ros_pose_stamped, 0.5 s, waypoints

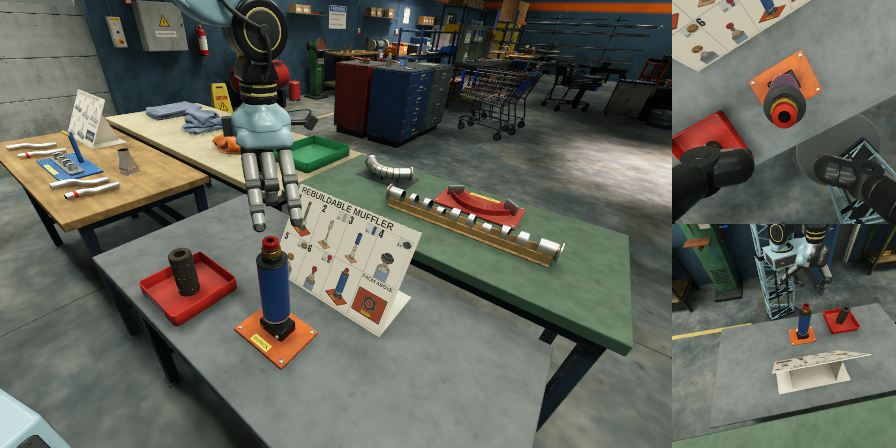R 595 -116 412, 0 0 -100, -75 -66 0, 44, tips 0 -35 158, 30 125 157, 0 33 160, -30 122 159. Base. Camera 136 -439 702, 79 30 -54, 38 -92 4
pose: {position: {x: 0.5945, y: -0.1157, z: 0.4119}, orientation: {x: -0.912, y: 0.410, z: 0.002, w: 0.001}}
gripper: {position: 0.0441}
thumb: {thumb_x: 0.0000, thumb_y: -0.0346, thumb_z: 0.1581}
index: {index_x: 0.0303, index_y: 0.1246, index_z: 0.1567}
middle: {middle_x: 0.0000, middle_y: 0.0329, middle_z: 0.1595}
ring: {ring_x: -0.0303, ring_y: 0.1223, ring_z: 0.1591}
base: {forward: 0.0000, left: 0.0000, turn_left: 0.000}

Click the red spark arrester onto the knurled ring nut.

finished: true
